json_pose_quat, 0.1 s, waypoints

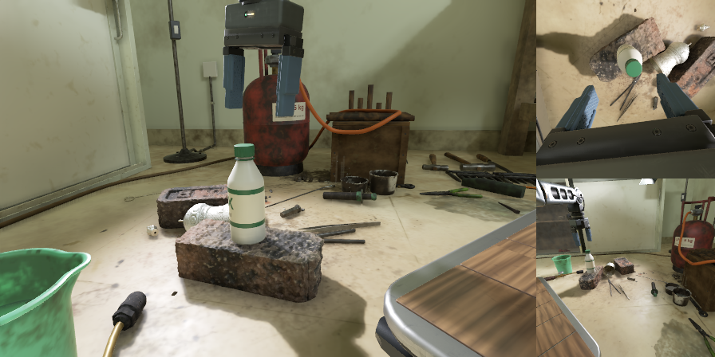R 623 234 278, 8 6 -99, 94 32 10, 85. Camera 242 448 291, 83 -49 -27, -52 -85 -2
{"arm": {"position": [0.623, 0.234, 0.278], "rotation": [0.013, 0.581, 0.812, 0.049], "gripper": 0.085}}

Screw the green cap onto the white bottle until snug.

{"arm": {"position": [0.598, 0.214, 0.308], "rotation": [0.032, 0.577, 0.808, 0.111], "gripper": 0.094}}
